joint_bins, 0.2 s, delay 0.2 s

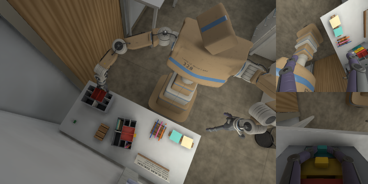R joints 79 59 -106 51 -52 13 -4, 438 -585 29, 22 2 -97, -3 100 2, 18, tips 0 -18 144, 0 17 146. L joints 136 31 -110 91 -84 51 -56, 370 211 384, -9 -27 -96, 90 -43 3, 126, tips 0 75 146, 0 -74 147. Torso joints 534. Base. Camera 680 -141 1316, -27 -14 -95, -45 89 0

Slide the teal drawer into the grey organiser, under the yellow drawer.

128 128 128 129 128 127 128 39 128 109 137 128 156 145 128 128 128 128 128 128 128 255 128 128 128 128 128 128 128 128 128 128
